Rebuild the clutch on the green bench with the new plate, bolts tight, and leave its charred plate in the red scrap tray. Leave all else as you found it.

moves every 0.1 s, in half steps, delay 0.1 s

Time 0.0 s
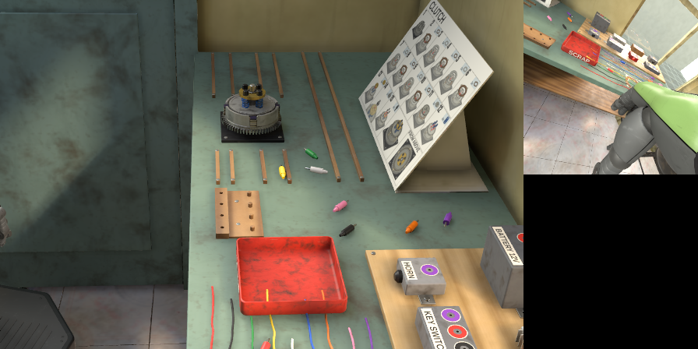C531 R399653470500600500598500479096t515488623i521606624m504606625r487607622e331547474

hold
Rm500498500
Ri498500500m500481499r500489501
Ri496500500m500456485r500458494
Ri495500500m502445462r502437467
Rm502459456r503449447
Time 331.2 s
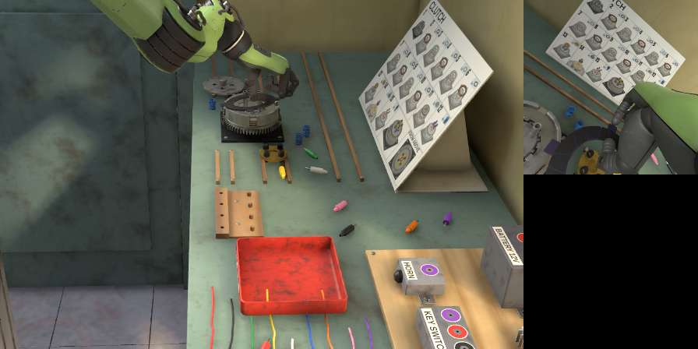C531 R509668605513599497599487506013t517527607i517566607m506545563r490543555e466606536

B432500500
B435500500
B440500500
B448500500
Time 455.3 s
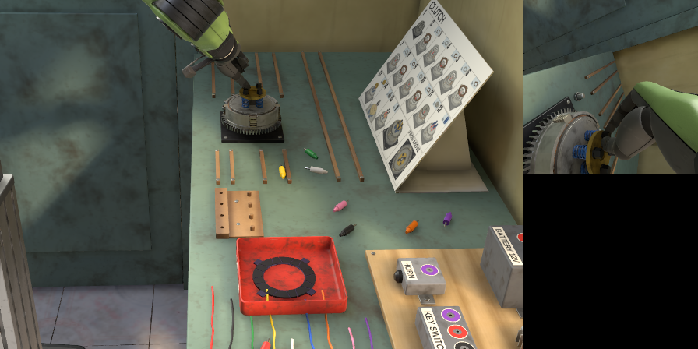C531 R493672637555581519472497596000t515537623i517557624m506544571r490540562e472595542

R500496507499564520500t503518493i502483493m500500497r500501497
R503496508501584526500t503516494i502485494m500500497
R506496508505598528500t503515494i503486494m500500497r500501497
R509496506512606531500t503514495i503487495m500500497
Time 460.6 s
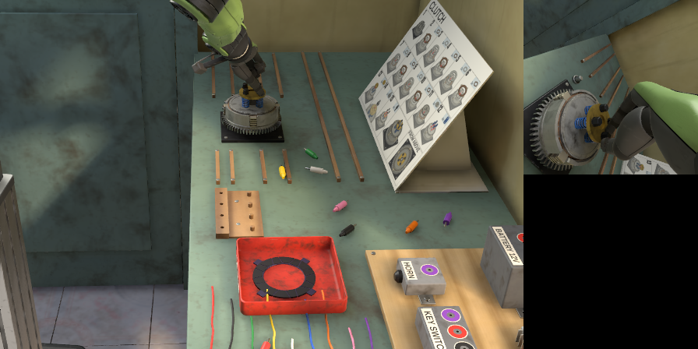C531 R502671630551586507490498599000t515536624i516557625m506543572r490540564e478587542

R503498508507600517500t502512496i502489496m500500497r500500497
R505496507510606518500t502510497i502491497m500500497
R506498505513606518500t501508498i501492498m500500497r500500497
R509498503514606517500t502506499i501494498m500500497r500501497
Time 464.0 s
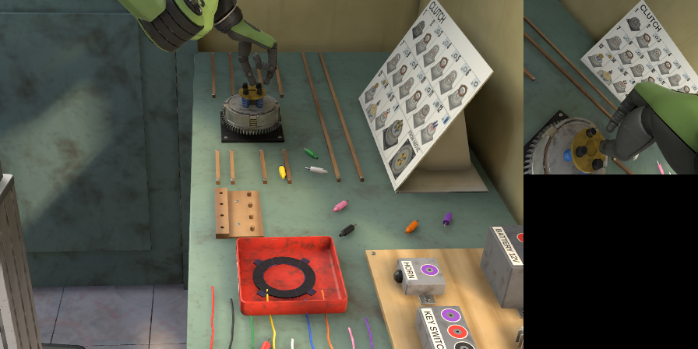C531 R502667634510597479597495523006t515532625i515562625m507543570r490540565e463609566

R491502516475394485500m500500502
R489504512479392480500m500500502
R490504510481392476500m499500502
R491508504487392475500m499501502
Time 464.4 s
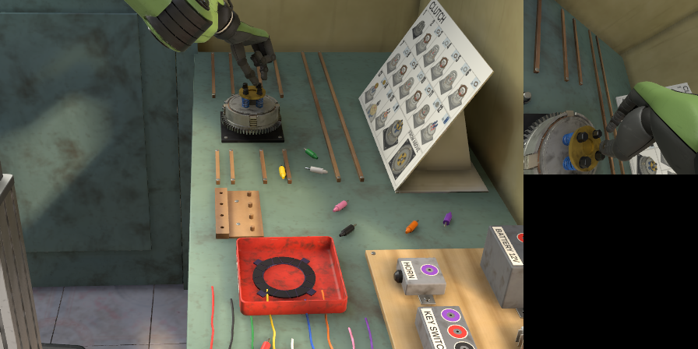C531 R501667637541590484545495589006t515532625i515562625m507543573r490540566e469602552

R492514498493392476500
R495518493500404478500
R499520491503424483500
R501516494505452489500
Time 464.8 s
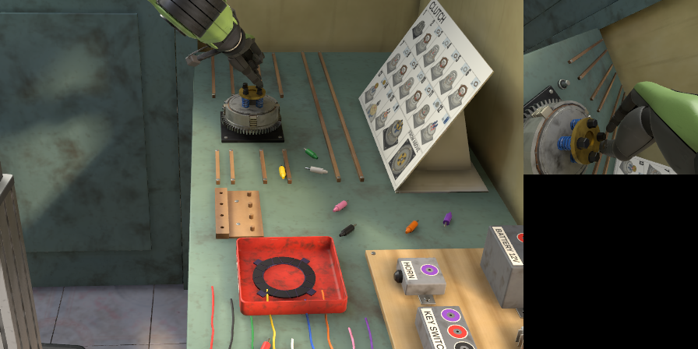C531 R501670638556582513484496599006t515532625i515562625m506544574r490540566e473595545

R499508498
hold
R499500498501500502500
Rt501499500
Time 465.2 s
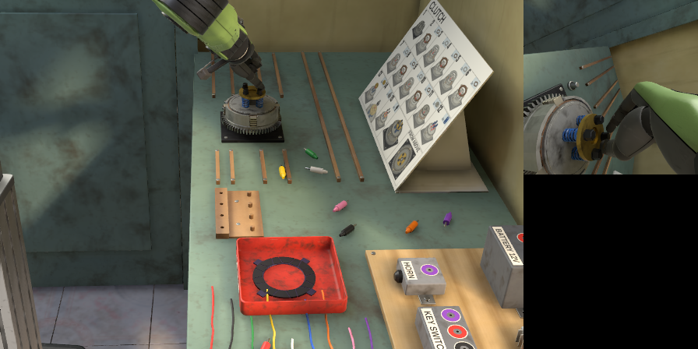C531 R501671638556580522469495595005t515532625i515562625m506544574r490540566e474593544

hold
Rt501498500
Rt500502499i500498499
R500502500t501511497i502489497m500500498r500500498
R499502503498506501500t502521493i503480493m500500497r500500497
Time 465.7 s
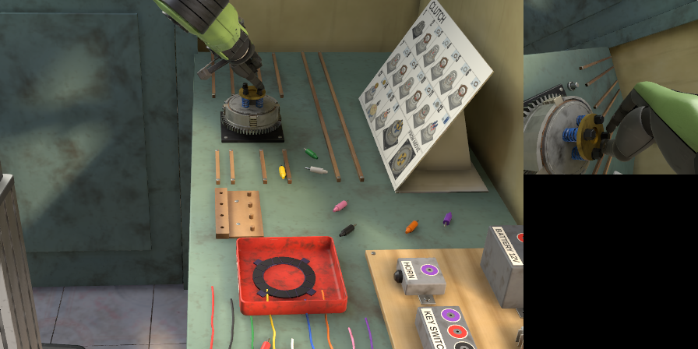C531 R501671637556580523469494595001t515535623i516559624m506544574r490540566e474593544

R499500503498516504500t503529487i505473487m500500497r500500497
R499498506496534508500t504525489i505476489m500500497r500500497
R501498509495554511500t503523490i504478490m500500497r500500497
R502498510497574517500t503521492i503481492m500500497r500500497
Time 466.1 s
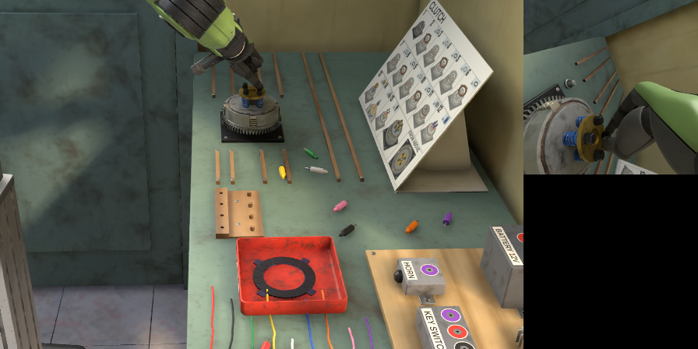C531 R501671638555583508492496600000t515537623i516557624m506544570r490540562e472597545

R504498509502592523500t503518493i503484493m500500497r500500497
R508496509508604529500t502515495i502487495m500500497r500501497
R511496505515606529500t502512496i502490496m500500497r500501497
R511496502520606525500t502511497i501492497m500500497
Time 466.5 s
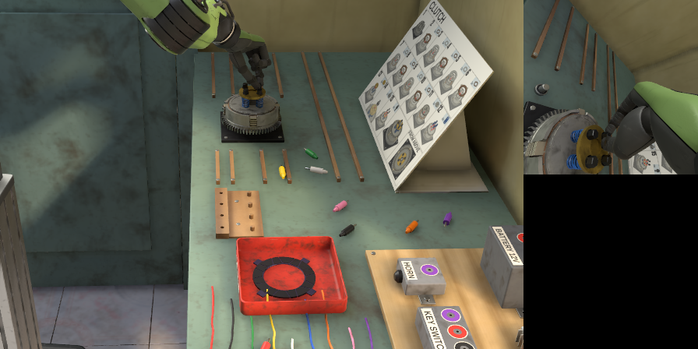C531 R501671638533592480559496581000t514536624i516557624m506544566r490541558e465607556

R510498498525606522500t502509497i501493498m500500497r500501498
R509498496529608517500i501494498
R508498494530608511500t503509497m500501498r500501499
R505498494528606505500r500501500
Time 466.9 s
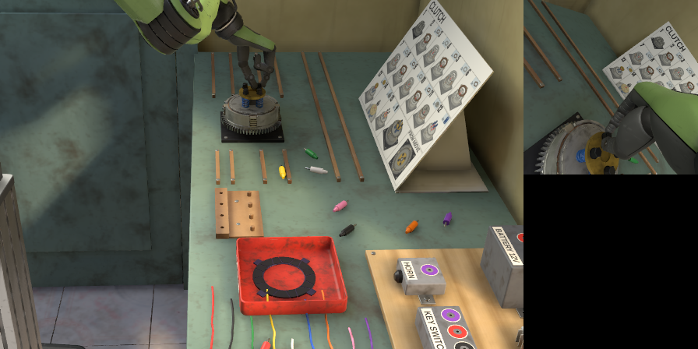C531 R501671638505599485599497517000t514536624i516557625m506545563r490542556e461611568

R503498493526606502500
R501498494522608497500
R499500496517608493500t502510497i501491497
R499500496514602488500t502511497i501490497
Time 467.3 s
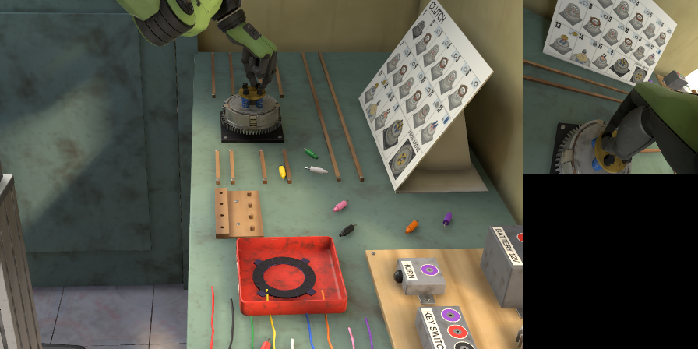C531 R501671638500600499587499451000t515536624i516558625m506545563r490543556e458612578

R498500497511594485500t502512496
R496500498509578484500
R496500498507558485500t502510497i501492497
R498500497505534489500t502508498i501493498
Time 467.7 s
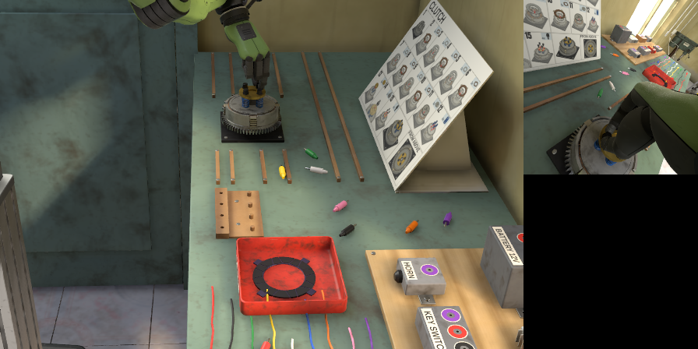C531 R501671638512599503539498408000t515537624i516558625m506545563r490543556e454609594

R499500498503514493500t502507498i501494498
hold
R499500498500500500500t501506498i501496498
Rm500500501
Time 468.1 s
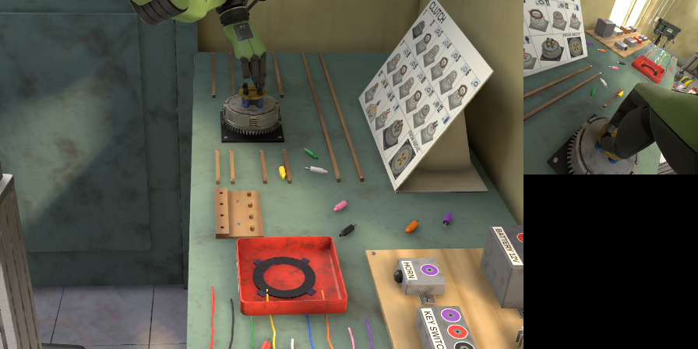C531 R501671638515599504533499406000t516536624i516557625m506545563r490543556e454609595

R500500500t500503499i500498499
R502498499500498500500t500501500i500500501m500500499
R502494499498486504500t500499500i500501500m500500499
R502488499494468509500t500498500i499502500
R504482499490442514500i499502500
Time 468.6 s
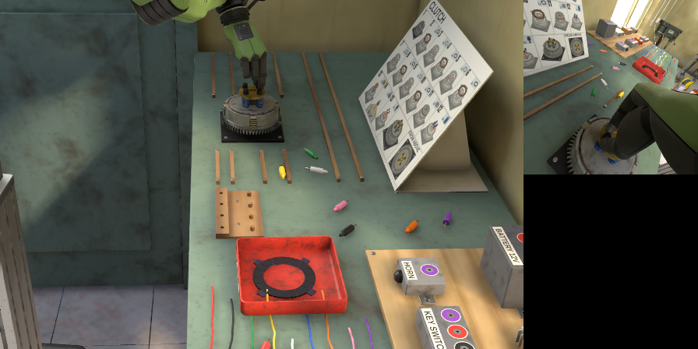C531 R501671638514599504536498407002t515535624i516559625m506545562r490543556e454609595

R503482498489414515500
R499488496485398513500t500498500m500500502r500498504
R493494493482392510500i500501500m500498507r500499505
R488498494479390505500m500499505r500499505
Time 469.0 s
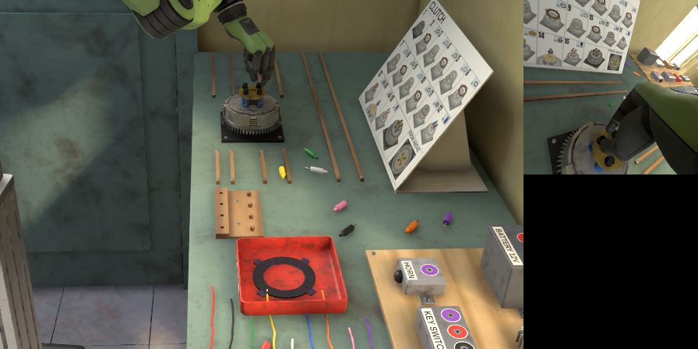C531 R501668636502600498585497448005t515533624i515561625m506545563r490542558e459611577

R485500493475390503500m500499507r500499505
R484500491472392498500m500500505r500499505
R480502489471392493500m500500505r500499504
R479502488473392489500
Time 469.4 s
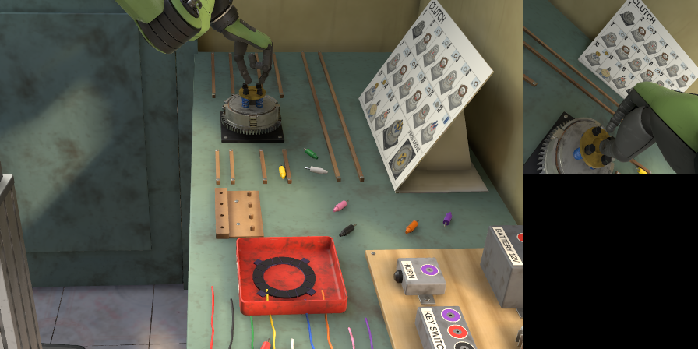C531 R499667634510598483597495524005t515532624i516562625m506543572r490541565e464609560

R478502486475392485500m500500502
R478502486480394482500
R480504485486392483500
R484508484491392484500
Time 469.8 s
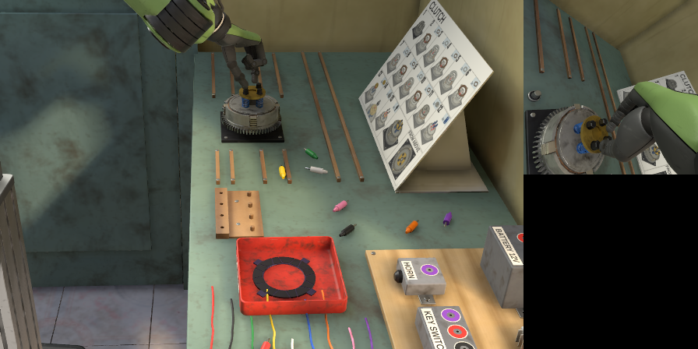C531 R496667632532593482560495580005t515532624i516562625m506543574r490540566e469602549

R490514485491392484500
R494518487494404485500
R496520491499424488500
R498516494503452491500
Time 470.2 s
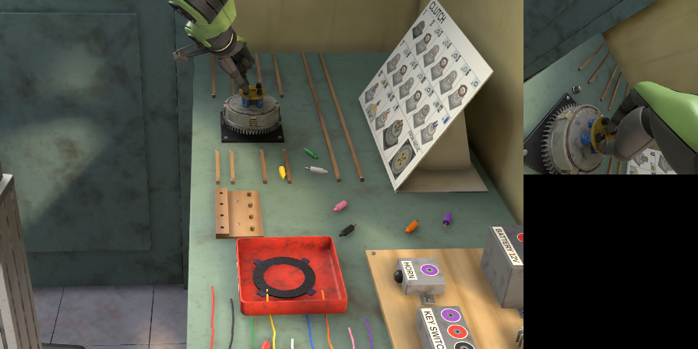C531 R494669630548588507488498599005t515532624i516562625m506543574r490540566e478586541

R501508497502478496500
hold
R500498500500500500500
hold
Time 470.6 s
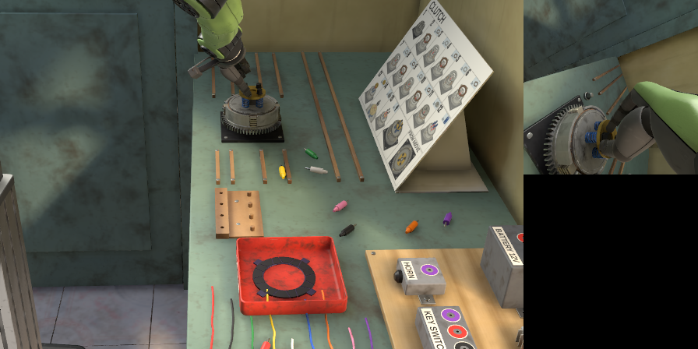C531 R494671629548586519467497594005t515532624i516562625m506543574r490540566e478585540

Rt500502500i500498500
R501500502t501513496i502487496m500500498r500500498
R501500502501506502500t500503499i500497499m499500500r500499500
R501498502499516503500t501514495i502488495m500500498r500500498
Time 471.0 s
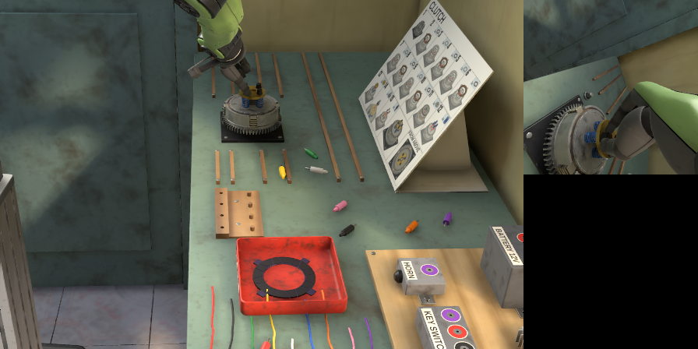C531 R494671629548586519467497594000t516535623i516557624m506543573r490540565e478585540

R501498504498534508500t502523491i504480491m500500497r500500497
R500498507501556512500t503527488i505475488
R501498509501576516500m500500497r500500497
R503498508503594518500t503526489i504477489m500500497r500500497
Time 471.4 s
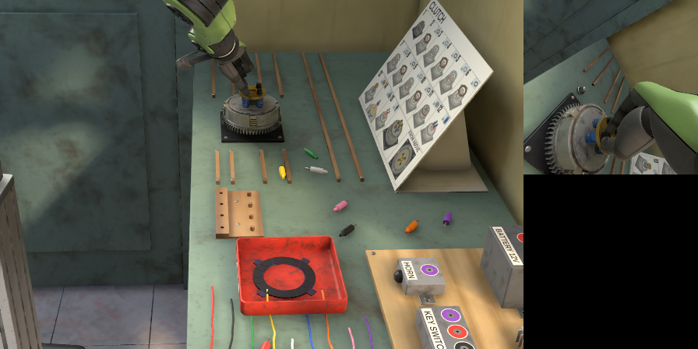C531 R494671630546589505497496600000t515536623i516556624m506544570r490540562e476588541

R505498507506604520500t503524490i504479490m500500497
R506498505509608520500t503521491i503481491m500500497r500501497
R509496503514608520500t504518493i502484493m500500497r500501497
R508496502519606516500t504516494i500486494m500500497
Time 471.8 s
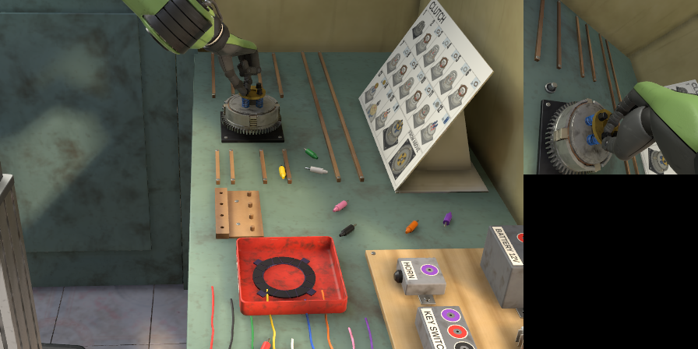C531 R494671630523595481572496569000t513537623i521555624m506544566r490541558e466605550

R507498500522608514500t506514495i498488495m500500497r500501498
R507498495526608509500i500489496m500501498
R505496494527608503500t505513495i501489496r500501499
R503498493528606498500t505512496i501489496m500501499r500501499
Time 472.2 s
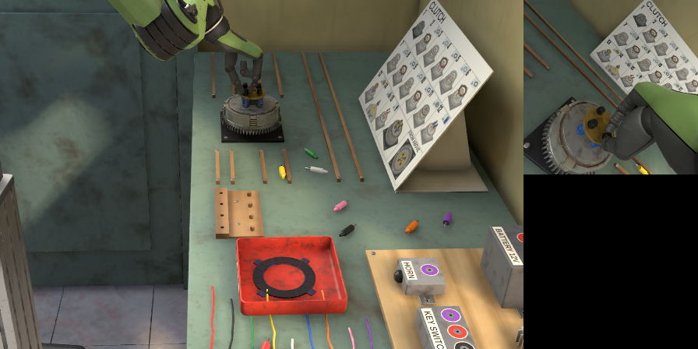C531 R494671630505599487600496508000t515537623i517557624m506544563r490542556e461610559

R501498494529608492500
R498498494527608486500
R497500495526602482500t502511496
R495500496526594477500
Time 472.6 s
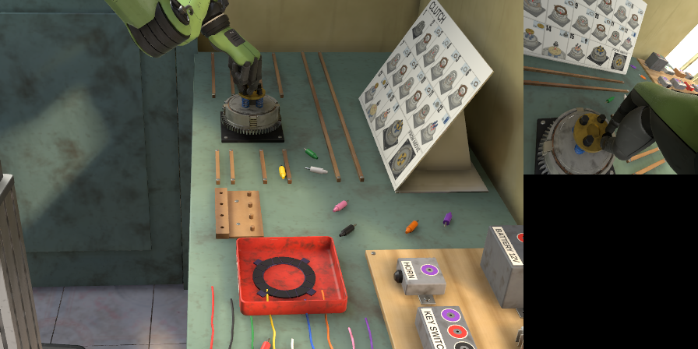C531 R494671630508600504577497436000t516537623i516557625m506545563r490543555e457614570

R495500496523578477500
R495502496518558480500t502512496i502487495
R496502498513536486500
hold
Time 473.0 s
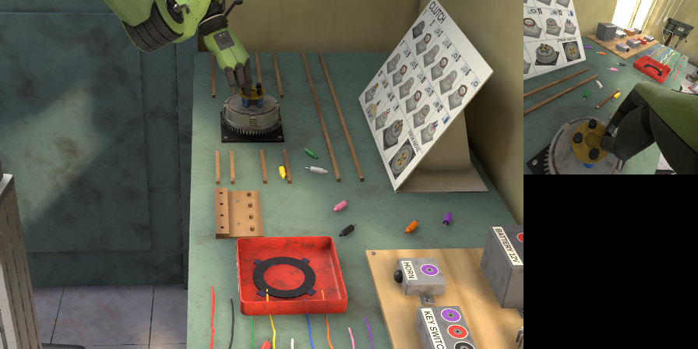C531 R494671629526596510536500407000t517537623i516557625m506545563r490543555e453615578

Rt501513496i502487495
R500500500500500500500
hold
Rt501507498i501493498
R500498500498498501500t501500500i500499500
R502494499495486506500t500498500i500501500
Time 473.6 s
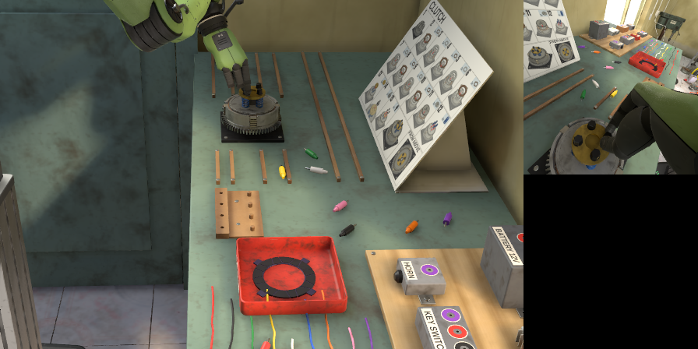C531 R494671629528595511533501406000t516536624i516558625m506545563r490543555e453615579

R503488501488468511500
R506482501481442518500
R507480503474414523500
R506486508470396523500t500499500i500501500m500500502r500499502
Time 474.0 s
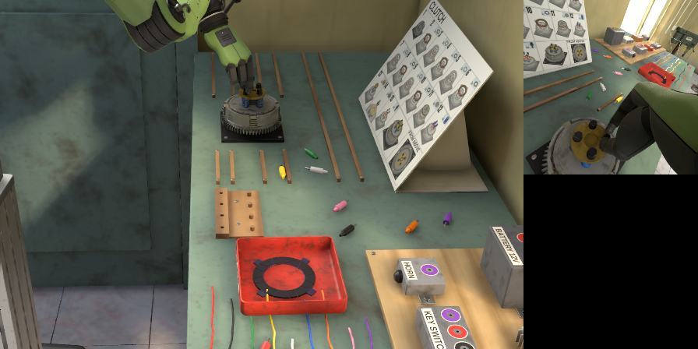C531 R494669630518598508553497415002t517535624i516559625m506545563r490543555e455615576

R504492512471390518500t499498500i499502500m500499505r500499505
R500498514472390512500i499503501m500497506r500497506
R498500518473390507500t499498501m500499506r500498506
R496500519473392499500r500499505
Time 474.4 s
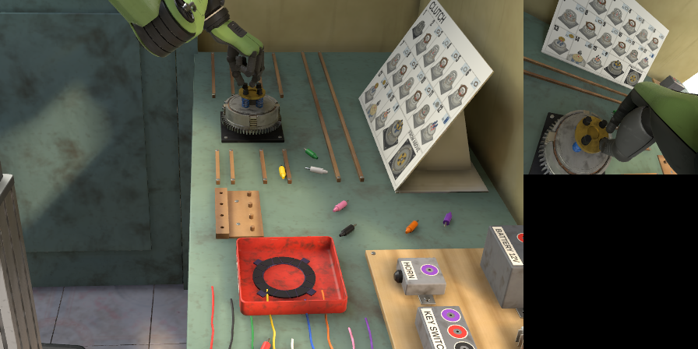C531 R495668631504600495597495476004t516533624i516561625m507543567r490541560e460612566

R494502519474392494500m500501504r500500504
R493502517475390488500m500500502
R490502517476390483500m500500502
R490502514477392477500m500500502
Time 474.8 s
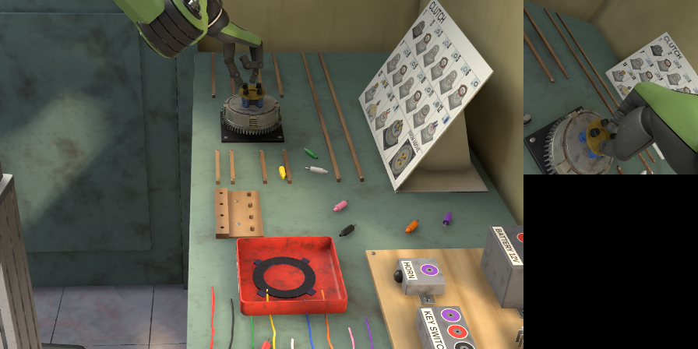C531 R494667635520596482579495561006t515532625i515562626m507543572r490540565e465606554

R490504510482392474500
R491508504488390472500
R493514497494390470500
R495518493498404472500
